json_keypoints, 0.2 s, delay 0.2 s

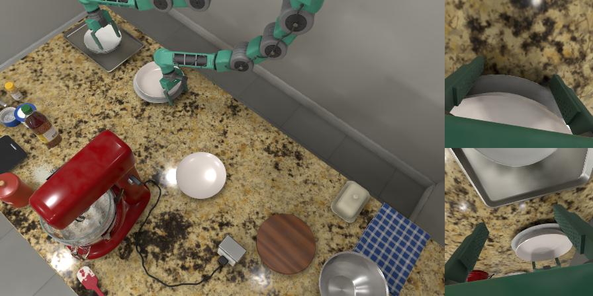R 208 -606 142, 3 32 -95, -100 8 -1, 104. L 201 -175 23, 1 30 -95, 100 -7 -1, 104. Base. Camera 939 534 1439, -39 -23 -89, -58 82 5
{"right": {"points": [203.9, -644.4, 255.3, 269.5, -611.0, 142.0, 145.9, -600.7, 141.4]}, "left": {"points": [200.3, -211.2, 137.7, 263.3, -179.1, 22.6, 139.6, -170.9, 24.0]}, "base": [0.0, 0.0, 0.000]}

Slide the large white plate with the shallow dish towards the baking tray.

{"right": {"points": [203.6, -644.9, 255.1, 269.3, -611.3, 141.9, 145.7, -601.0, 141.3]}, "left": {"points": [197.9, -238.8, 139.2, 261.8, -208.1, 24.2, 138.2, -198.8, 24.9]}, "base": [0.0, -0.1, 0.000]}
